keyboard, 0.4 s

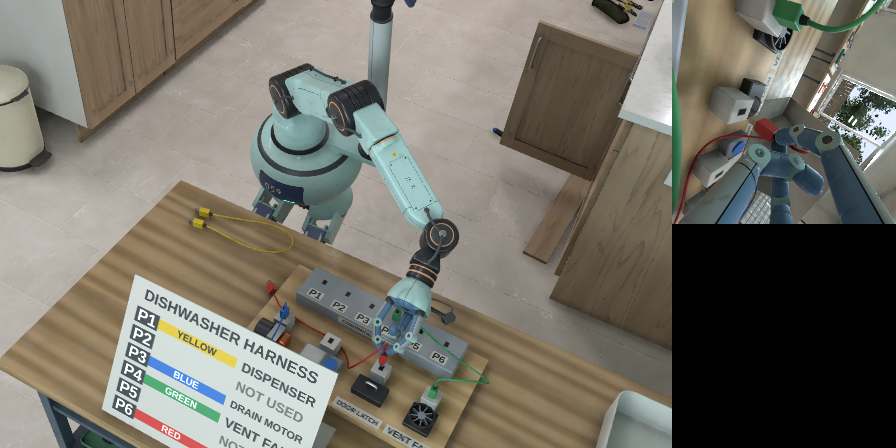R 206 1208 813, -40 46 -79, -30 -88 -36, 14, tips 0 28 101, 4 -4 139, -12 -1 144. Base. Camera 1333, 6 72 69, 100 -9 0

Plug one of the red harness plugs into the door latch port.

> d1 f10 i1 e2 z3
